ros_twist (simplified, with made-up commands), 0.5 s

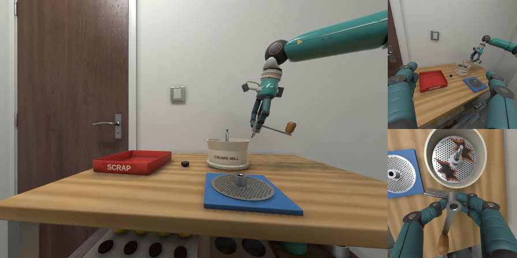R 495 -433 157, 23 10 -97, 78 -61 12, 16, tips 0 -17 144, 12 16 146, -12 18 146. L 440 179 318, 48 -87 -7, -87 -49 8, 126, tips 0 75 145, 12 -74 147, -12 -74 147. Base. Head -25 0. Camera 178 -38 141, 91 -42 0, -42 -91 0

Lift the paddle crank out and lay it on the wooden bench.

right_twist: {linear: {x: -0.041, y: -0.034, z: -0.182}, angular: {x: 0.09, y: -0.09, z: -0.10}}
right_gripper: {position: 0.001}
right_thumb: {thumb_x: 0.000, thumb_y: 0.000, thumb_z: 0.000}
right_index: {index_x: 0.000, index_y: 0.000, index_z: 0.000}
right_middle: {middle_x: 0.000, middle_y: 0.000, middle_z: 0.000}
left_twist: {linear: {x: 0.000, y: 0.000, z: 0.000}, angular: {x: 0.00, y: 0.00, z: 0.00}}
left_gripper: {position: 0.126}
left_thumb: {thumb_x: 0.000, thumb_y: 0.000, thumb_z: 0.000}
left_index: {index_x: 0.000, index_y: 0.000, index_z: 0.000}
left_middle: {middle_x: 0.000, middle_y: 0.000, middle_z: 0.000}
cmd_vel: {linear: {x: 0.000, y: 0.000}, angular: {z: 0.000}}
head: {pan: 0.00, tilt: 0.00}
